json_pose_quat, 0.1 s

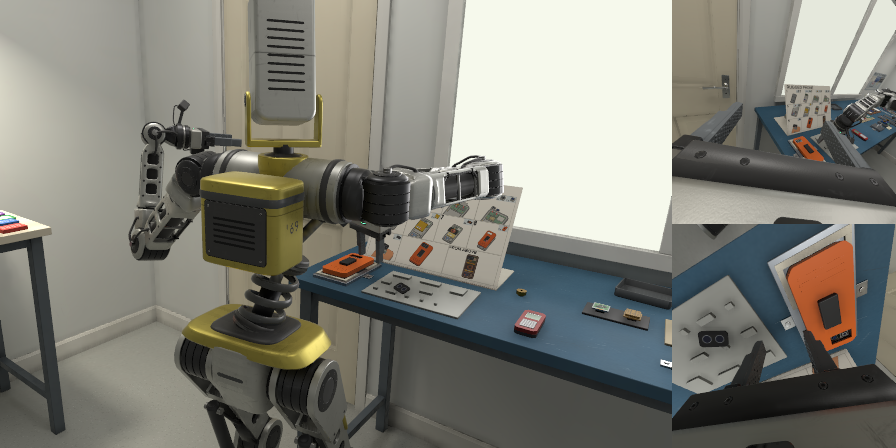R 389 -70 76, 24 1 -97, 33 94 9, 54. L 318 341 362, 77 -64 -7, -64 -77 -1, 110. Base. Camera -806 -523 500, 87 41 -26, 44 -90 4
{"right": {"position": [0.389, -0.070, 0.076], "rotation": [0.116, 0.174, 0.978, 0.027], "gripper": 0.054}, "left": {"position": [0.318, 0.341, 0.362], "rotation": [0.228, 0.686, -0.253, 0.643], "gripper": 0.110}, "base": [0.000, 0.000, 0.000]}

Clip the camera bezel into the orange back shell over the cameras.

{"right": {"position": [0.373, -0.124, 0.073], "rotation": [0.150, 0.245, 0.958, -0.011]}, "left": {"position": [0.318, 0.342, 0.361]}}
